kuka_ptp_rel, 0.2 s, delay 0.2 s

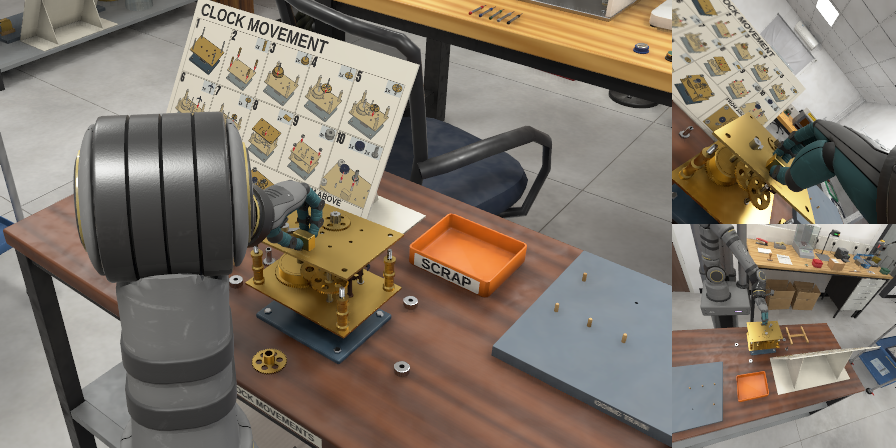R joints -101 -4 -52 134 -93 43 120, 419 220 152, 40 -1 -92, 92 0 40, 8, tips 12 32 103, 20 53 106, 6 54 105. Torso joints 530. Base. Camera -143 -296 702, 63 52 -57, 63 -78 -1

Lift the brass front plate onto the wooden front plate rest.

PTP_REL {A1 -0.32, A2 -0.11, A3 -0.31, A4 0.02, A5 -0.07, A6 0.07, A7 -0.01}
GRIP(0.0)
